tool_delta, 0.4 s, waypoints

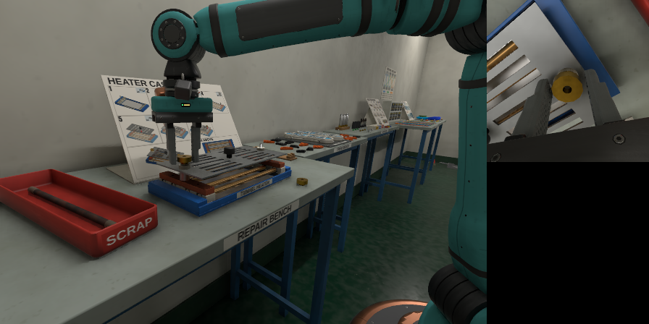R -119 121 493, 1 100 -1, -88 0 -47, 36. Camera 217, 1 25 97, 100 -3 0

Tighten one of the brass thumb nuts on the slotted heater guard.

R500500500501500383500
